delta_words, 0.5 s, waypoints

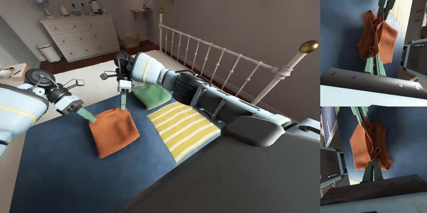R -175 377 323, -9 73 -68, -42 59 69, 5. L -283 375 258, 64 73 -24, 42 -59 -69, 6. Base. Head -31 49. Camera 1233, 0 75 66, 100 0 0

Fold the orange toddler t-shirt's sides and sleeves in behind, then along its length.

R left 3 down 14 away 3 tipnear 2 tipright 1 close 1 L left 2 down 14 away 3 tipnear 2 tipright 1 close 1 E501500
